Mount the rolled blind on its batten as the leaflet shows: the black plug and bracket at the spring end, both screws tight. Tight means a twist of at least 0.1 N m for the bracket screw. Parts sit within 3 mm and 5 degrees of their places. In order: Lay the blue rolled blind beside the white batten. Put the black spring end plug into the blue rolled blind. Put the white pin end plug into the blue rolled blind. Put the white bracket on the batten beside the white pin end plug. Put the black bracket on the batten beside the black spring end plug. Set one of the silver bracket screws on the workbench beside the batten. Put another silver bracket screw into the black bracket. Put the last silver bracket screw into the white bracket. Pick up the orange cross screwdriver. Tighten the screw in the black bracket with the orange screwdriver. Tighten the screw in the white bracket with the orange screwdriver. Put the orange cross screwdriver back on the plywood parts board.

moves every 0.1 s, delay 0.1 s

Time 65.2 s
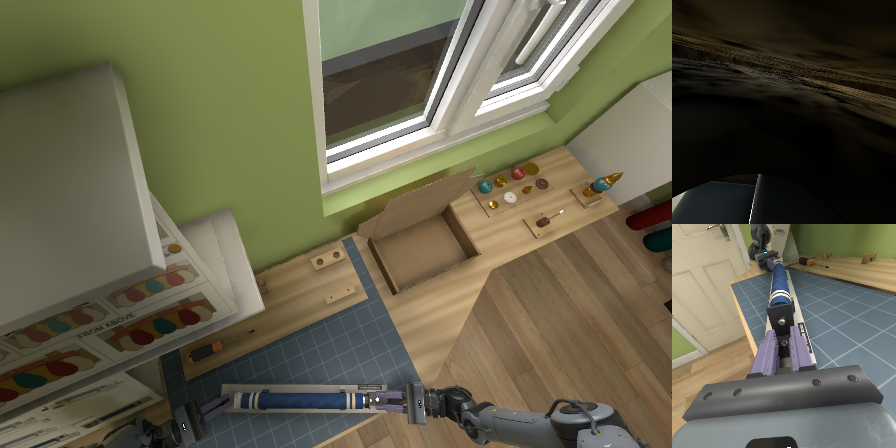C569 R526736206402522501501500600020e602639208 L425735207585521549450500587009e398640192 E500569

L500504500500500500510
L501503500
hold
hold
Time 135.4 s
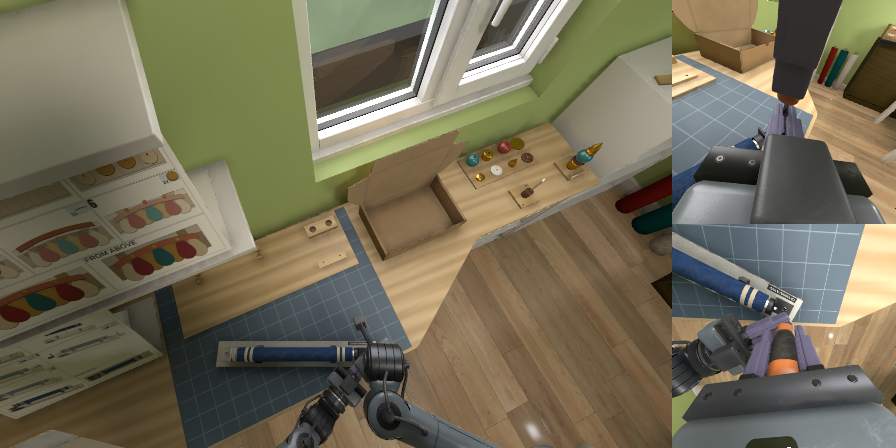C569 R520710239499600500580500560031e584646192 L521723241566520572574501433006e430645176 E500569

hold
hold
hold
R500500500500500500523 L500500500500499500490
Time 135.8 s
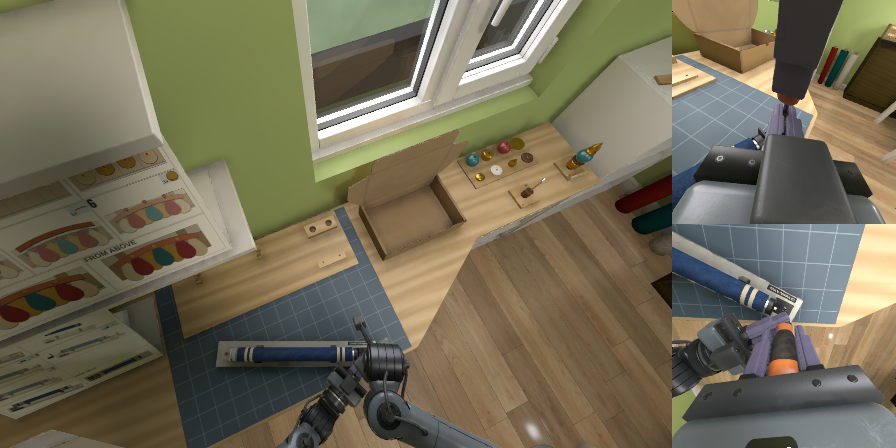C569 R520709239500600500580500560031e584646192 L521723241566520572574501433006e430645176 E500569

hold
hold
R500500500500501500500
hold
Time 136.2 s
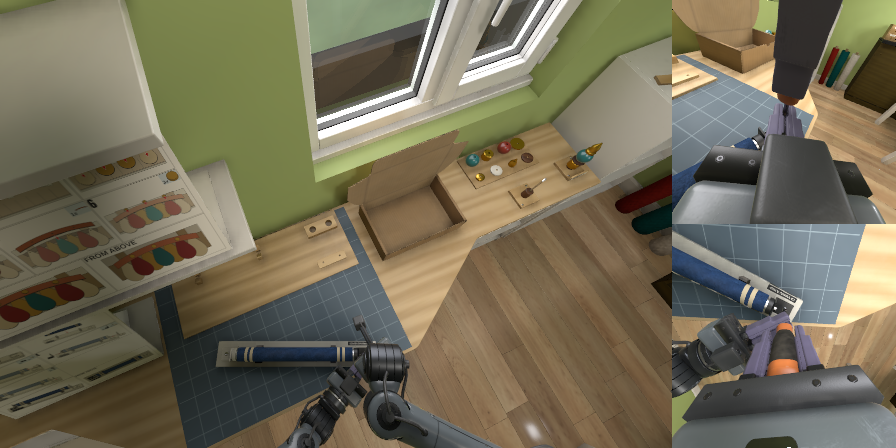C569 R520709239500600500580500560033e584646192 L521723241565520573574501433006e431645176 E500569

hold
hold
hold
R501499500500496500500 L500497501
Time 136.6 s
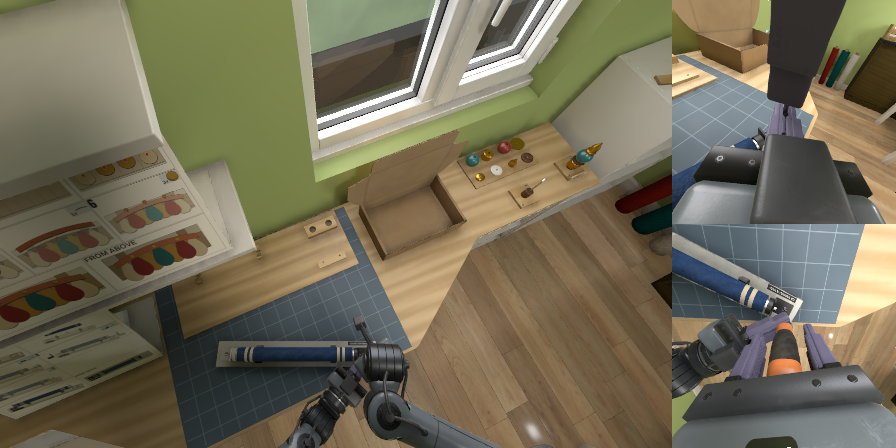C569 R520709239500600500580500560054e584646192 L521723241565520573575501433005e431645176 E500569

R501498500500490500500 L500494501
R500495500500480500500 L500491500
R499491500500471500500 L500488500
R501488501500463500500 L500487500
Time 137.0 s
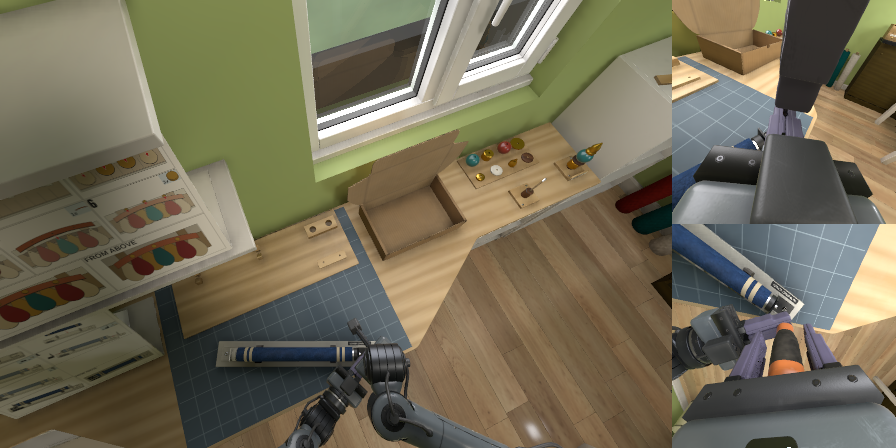C569 R520707239500600500560500580054e588644195 L521720241565520573575501433005e428644174 E500569

R500487500500456500500 L500488499
R500486500500453500500 L500488499
R500485500500452500500 L500488500
R500485500500453500500 L500487500
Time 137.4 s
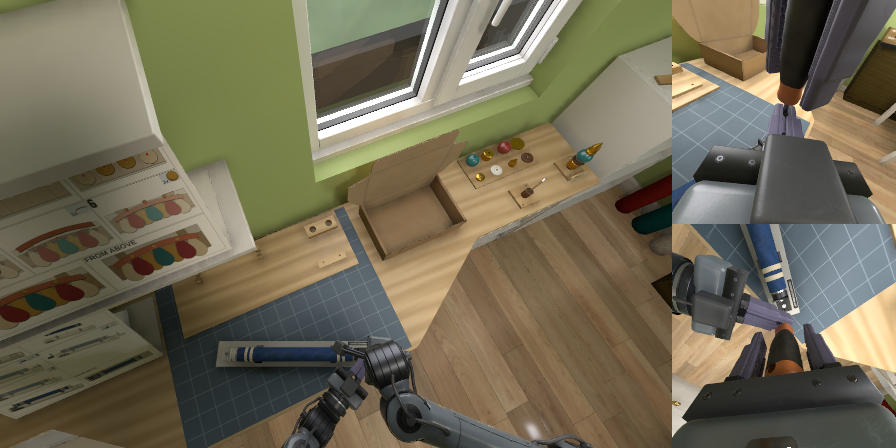C569 R520701239500600500492500600054e595642197 L521714241565521573575501433005e425643172 E500569

R500486500499455500500 L500487500
R499488500499461500500 L500489500
R499491499500469501500 L500490500
R501493500500479501500 L500492500
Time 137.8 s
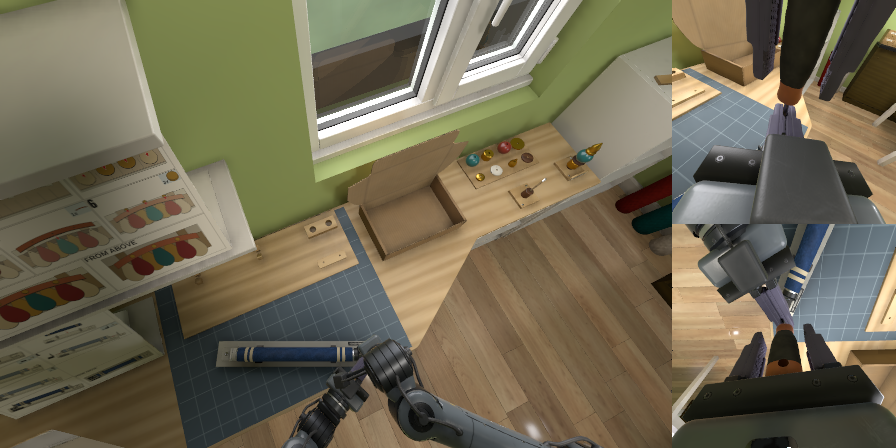C569 R520696239500600500441500581054e596641197 L521710241565521573574501433005e423642171 E500569

R501496500500487500500 L500494500
R500498500500494500500
hold
hold
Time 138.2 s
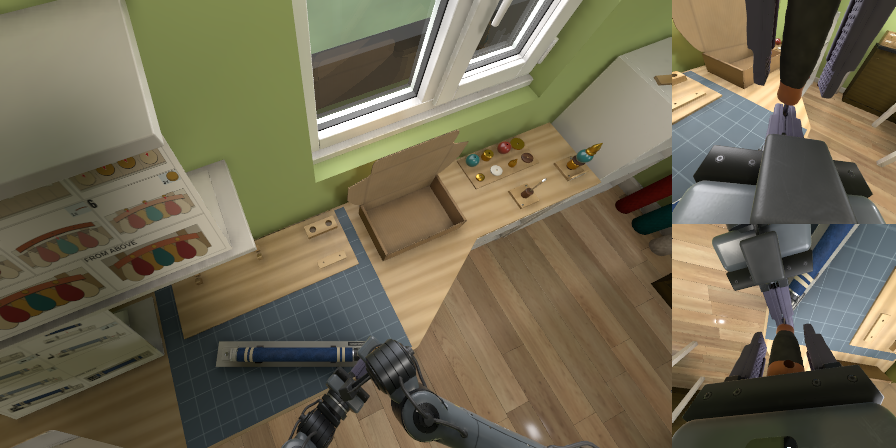C569 R520694239499600500428500570054e597641195 L521708241565520573575501433005e421641170 E500569

hold
hold
B499506500
B498517500
B496529500
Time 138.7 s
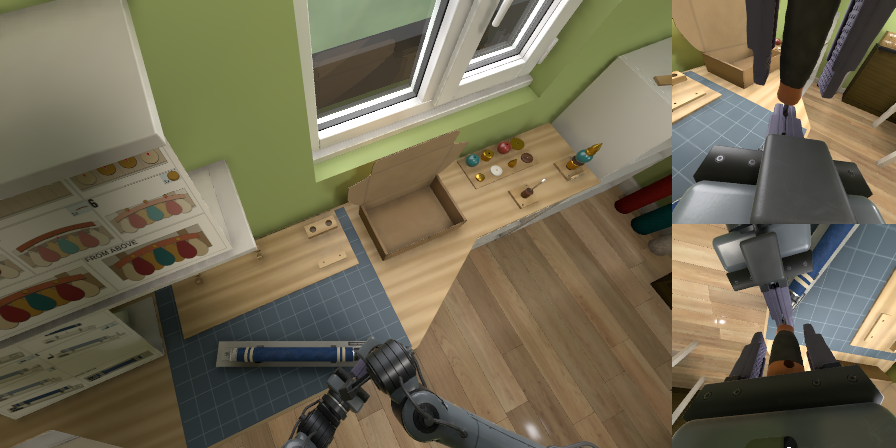C569 R520694239500600500428500570054e596641195 L521707241565520573575500433005e421641170 E500569

B494540500
B493549500
B493555500
B492560501
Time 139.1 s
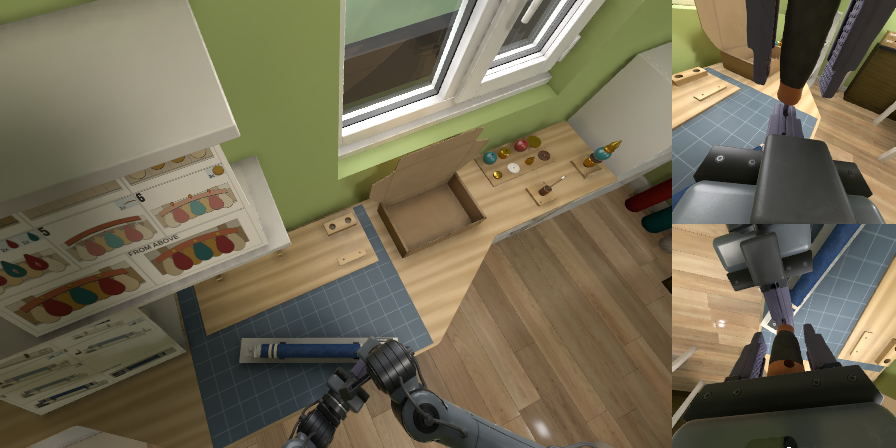C568 R518694243499600500428500569054e598641200 L520707245565520574575501434005e424641173 E500569

B491562501
B491562500
B492560500
B493555500
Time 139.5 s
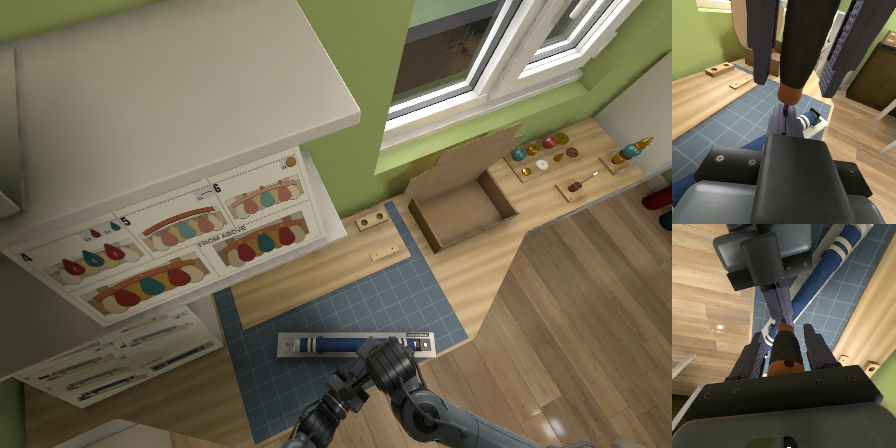C569 R516690235499600500429500570054e592636191 L517703237565520573574501433005e417637166 E500569

R500500501 B493548500
B494540500
B496530500
B498518500
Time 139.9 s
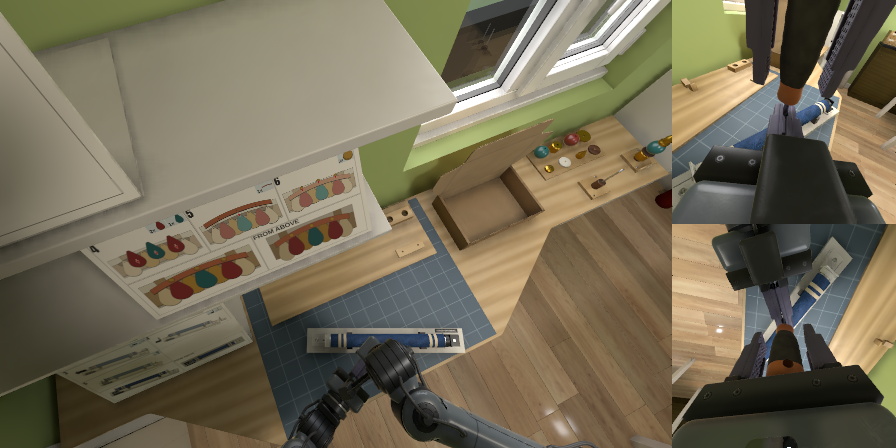C569 R519699238499600500428500570054e596646195 L520712240565521573574501433005e421646169 E500569

B499507500
hold
hold
hold
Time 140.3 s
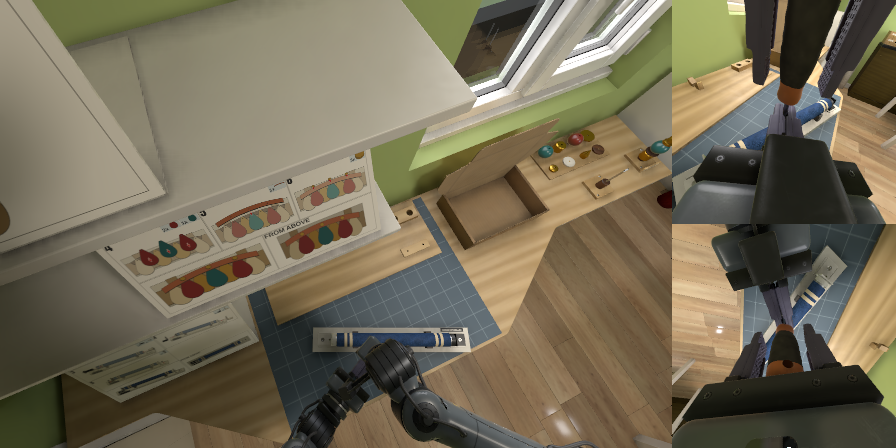C569 R524695238500600500429500570054e600642194 L525708240566520573574501433005e425642170 E500569

hold
hold
hold
R493499502 L493500502
R485499504 L485500504
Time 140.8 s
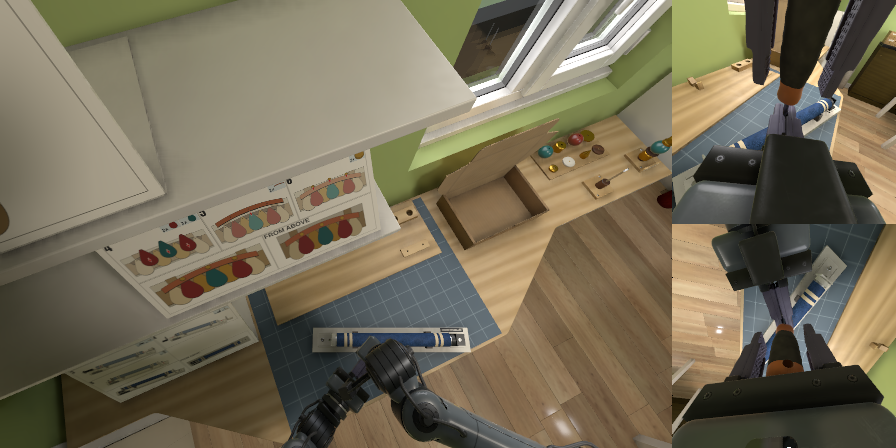C569 R523695238500600500429500570054e599642195 L524708240566520573574501433005e424642170 E500569

R473498509 L472500508
R463497511 L463499510
R454496514 L454500513
R450497514 L450501514
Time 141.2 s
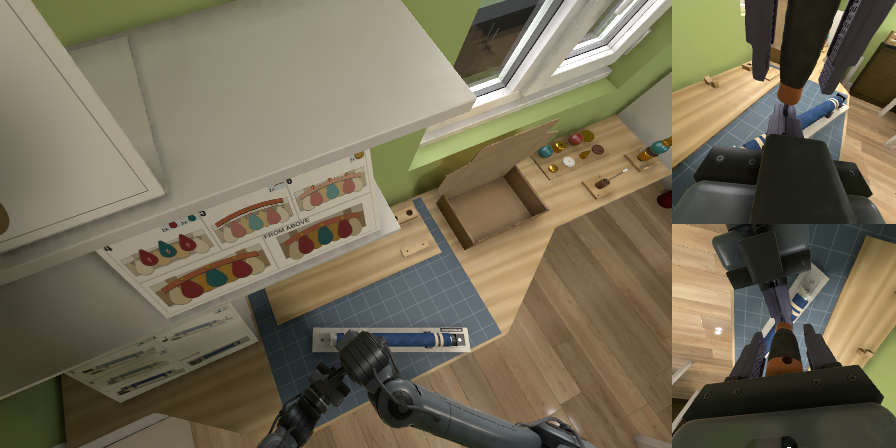C569 R510694242500600500429500570054e591646202 L511708244566521573574501433005e416640170 E500569

R454501513500500500500 L455504513
R463507511 L464509510
R479518506 L479519506
R492526502 L491526503
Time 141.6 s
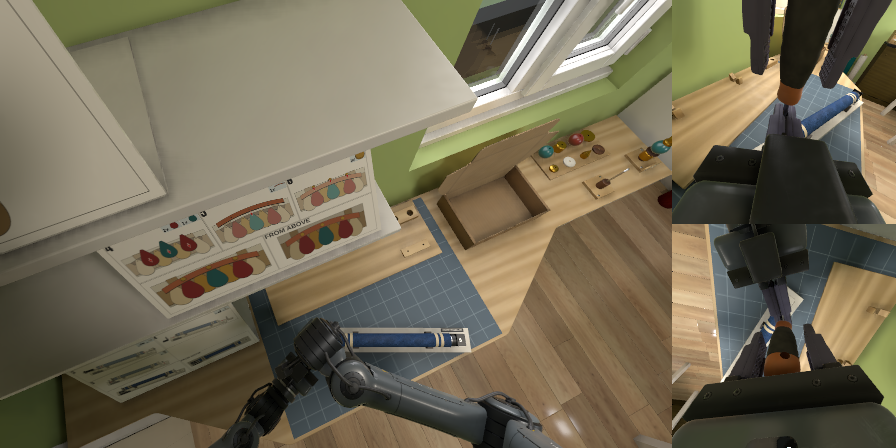C569 R492696248500600500429500570054e573650211 L493711249566520573574501433005e404637173 E500569

R499523499 L499524500
R500516500 L501517500
R500509500 L500508500
L500502500
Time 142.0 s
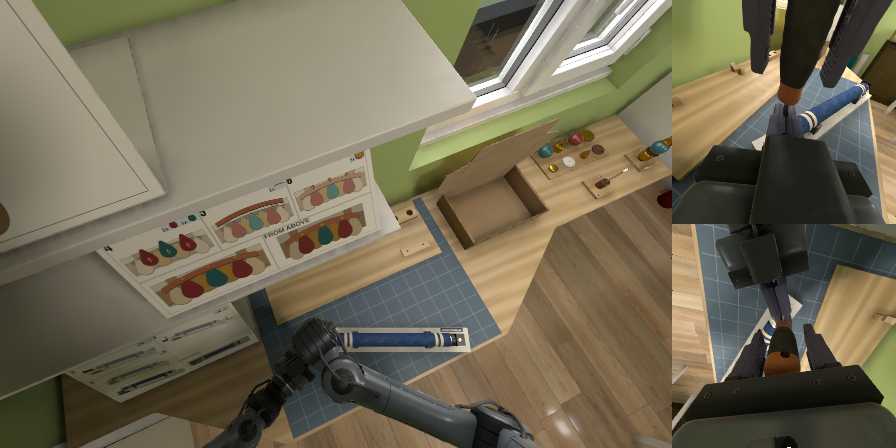C569 R490705248500600500429500570054e569651207 L492721250566520573574501433005e409640176 E500569

hold
hold
hold
R500500501500494500490 L500500500
R500500501500487500500
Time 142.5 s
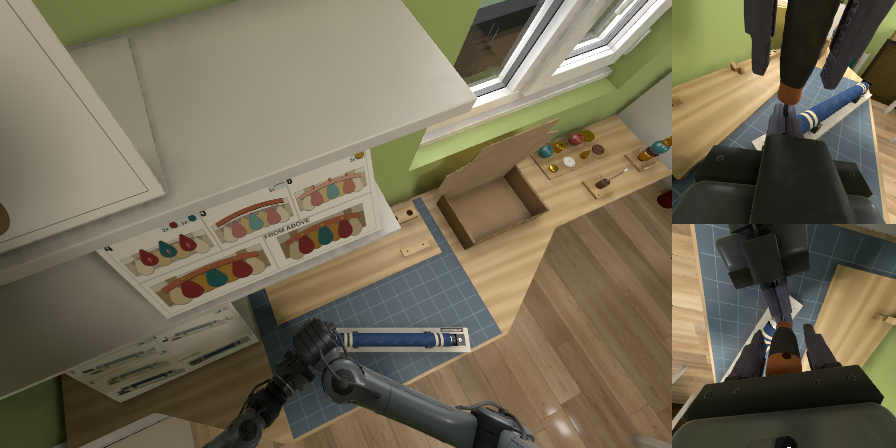C569 R491705248500600500428500569054e569651207 L492721250566520573574501433005e409640176 E500569

R500500500500479500500 L500501501
R500500500500470500500
R500501500500461500500 L501500501500501500500
R500501500500454500500
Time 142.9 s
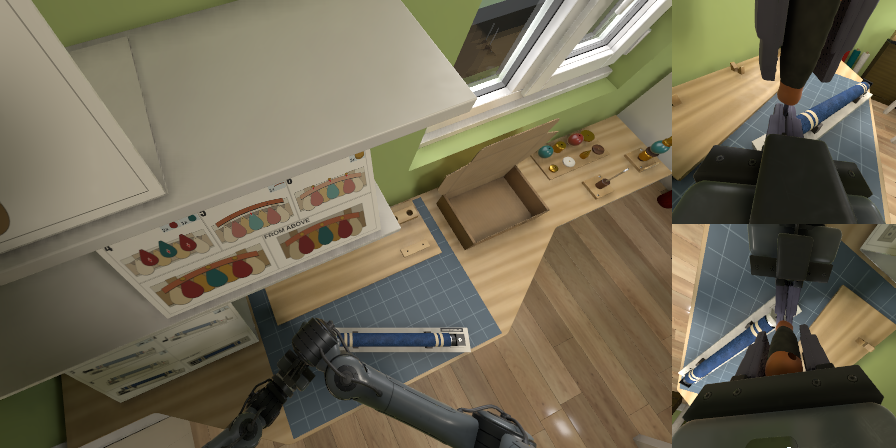C569 R491705248500600500404500529044e569651204 L492721250566520572574501432005e409640177 E500569

R500500500500451500500 L500500501
R500500500500450500500 L500501500
R500501500500449500500 L500501500
R500501501500449500500
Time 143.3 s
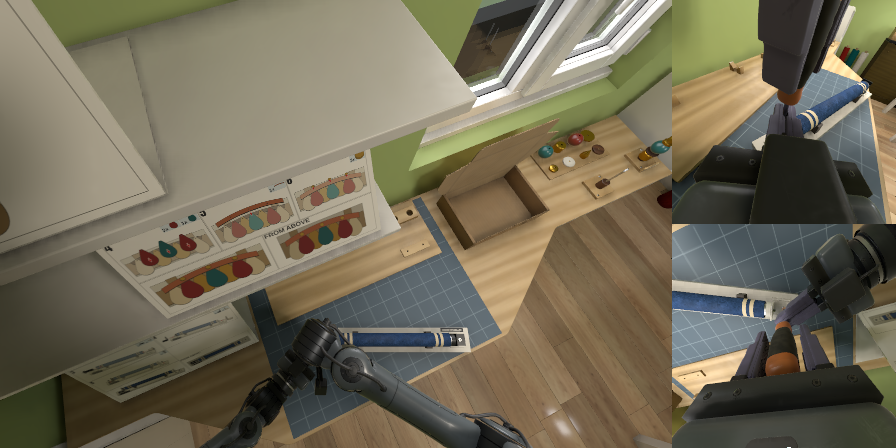C569 R491705248500600500407500463044e569651202 L492721250566521572573501432005e409640177 E500569

R500501500500450500500
R500501500500450500500 L500501500
R500501500500450500500
R500501500500449500500
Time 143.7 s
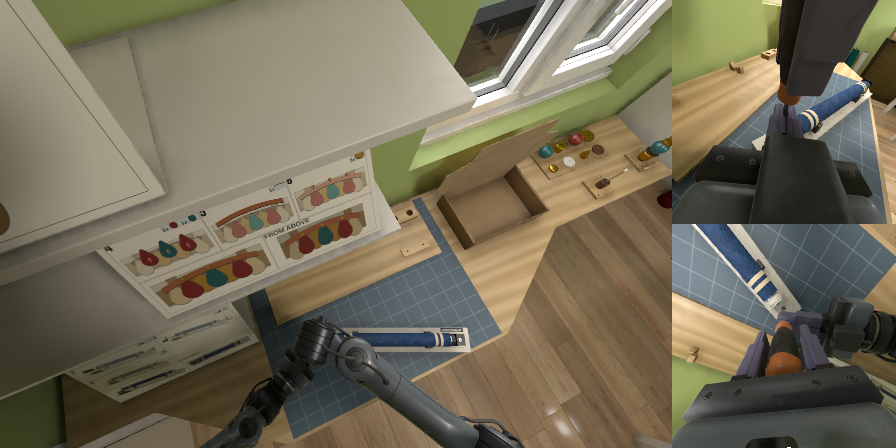C569 R491706248500600500470500405044e566651199 L492721250566521572573501432005e409641177 E500569

R500501500500450500500 L500500500
R501501501500450499500
R500500501500449499500 L500501500
R499500501500450500500
